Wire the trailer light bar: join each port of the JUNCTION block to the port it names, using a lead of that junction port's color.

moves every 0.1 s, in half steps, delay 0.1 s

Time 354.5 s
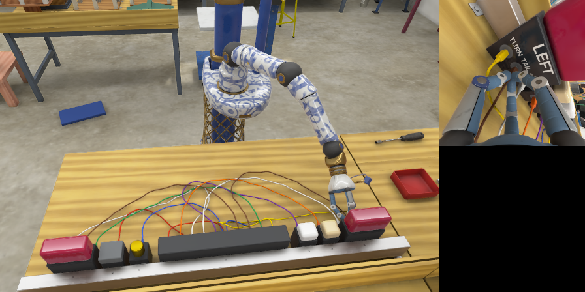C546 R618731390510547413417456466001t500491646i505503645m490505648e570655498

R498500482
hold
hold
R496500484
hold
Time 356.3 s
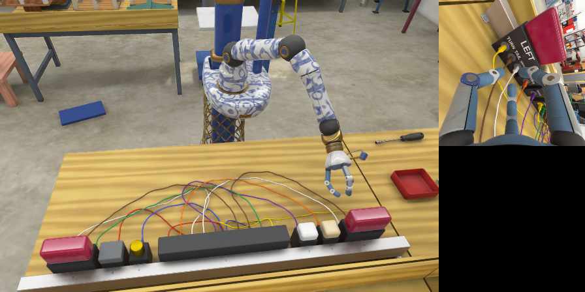C546 R616718410511547412417456466029t500477647i520511646m480511647e570632508

R496490536
R498498511
hold
hold
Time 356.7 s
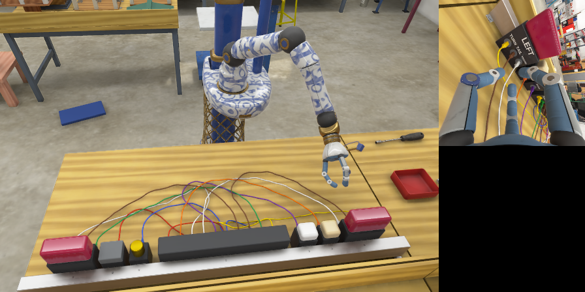C546 R615716416511547412417456466029t500477647i520511646m481511647e570626512

hold
hold
hold
hold
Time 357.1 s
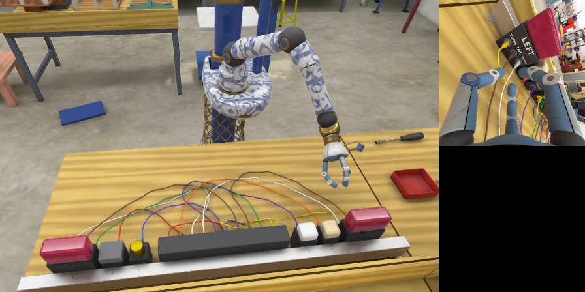C546 R615716416511547412417456466029t500477647i520511646m481511647e570626512

hold
hold
hold
hold
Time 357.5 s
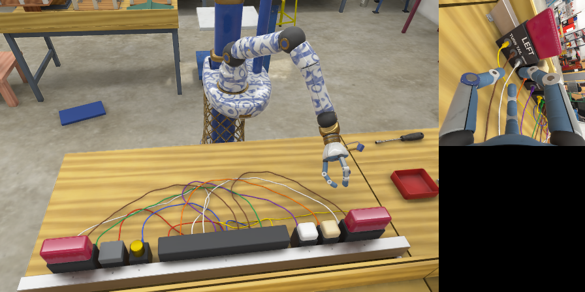C546 R615716416511547412417456466029t500477647i520511646m481511647e570626512

done
